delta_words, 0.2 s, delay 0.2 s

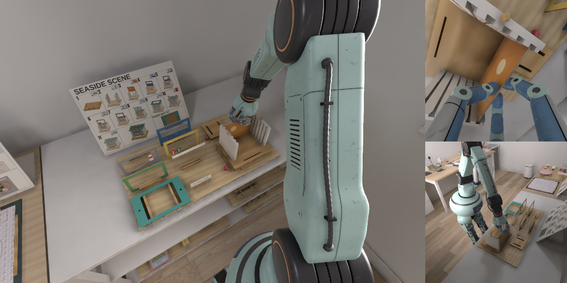R 112 614 580, -9 98 15, -48 -18 86, 10, tips 0 -4 144, 14 10 147, -14 11 147. Base. Head -30 52. Camera 756, 0 79 61, 100 0 0

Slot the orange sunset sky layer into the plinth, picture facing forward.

R right 1 up 1 near 1 open 6t500496500i504502499m496502499 B500500500 E500500
